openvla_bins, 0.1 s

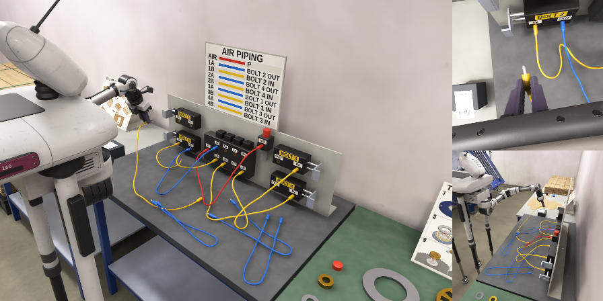R -386 -146 1597, 20 66 72, 83 28 -49, 12. Base. Camera 1705, 4 -89 -46

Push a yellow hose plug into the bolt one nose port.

143 127 141 128 134 131 0 128 128 128
